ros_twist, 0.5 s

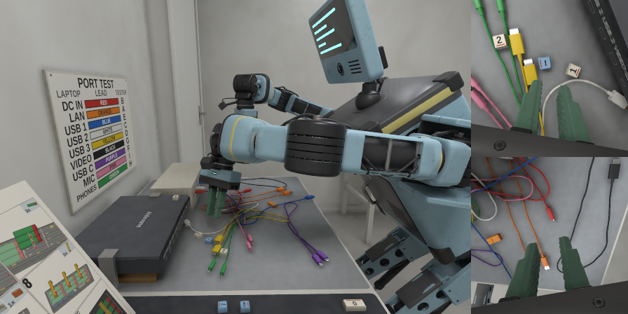R 510 -181 207, 3 2 -100, 35 -94 0, 23. L 603 141 73, 19 25 -95, 78 -62 0, 18. Base. Camera 524 805 398, 2 -97 -25, -100 -2 -3

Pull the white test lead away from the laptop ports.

right_twist: {linear: {x: 0.000, y: 0.000, z: 0.000}, angular: {x: 0.00, y: 0.00, z: 0.00}}
right_gripper: {position: 0.023}
left_twist: {linear: {x: 0.049, y: -0.018, z: -0.011}, angular: {x: -0.04, y: 0.08, z: -1.29}}
left_gripper: {position: 0.013}
cmd_vel: {linear: {x: 0.000, y: 0.000}, angular: {z: 0.000}}
